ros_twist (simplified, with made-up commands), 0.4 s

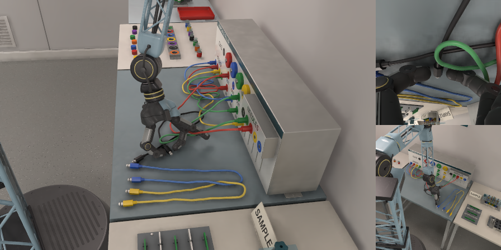R 419 -364 856, 4 -39 -92, 100 -1 4, 25, tips 0 -25 157, 30 125 156, 0 24 160, -30 125 157. Camera 34 -1026 1566, 44 65 -62, 84 -54 3

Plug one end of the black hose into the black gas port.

twist: {linear: {x: 0.001, y: 0.034, z: 0.000}, angular: {x: 0.00, y: -0.01, z: 0.02}}
gripper: {position: 0.026}
thumb: {thumb_x: 0.000, thumb_y: 0.000, thumb_z: 0.000}
index: {index_x: 0.000, index_y: 0.000, index_z: 0.000}
middle: {middle_x: 0.000, middle_y: 0.000, middle_z: 0.000}
ring: {ring_x: 0.000, ring_y: 0.000, ring_z: 0.000}
